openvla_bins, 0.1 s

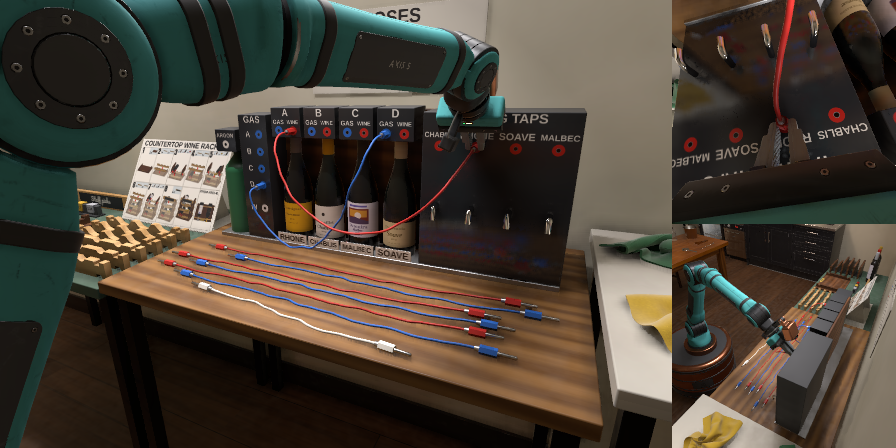R 277 -161 842, 36 36 86, -90 -12 43, 13. Camera 427, -3 -95 -32

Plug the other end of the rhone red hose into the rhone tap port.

128 128 127 128 128 128 0
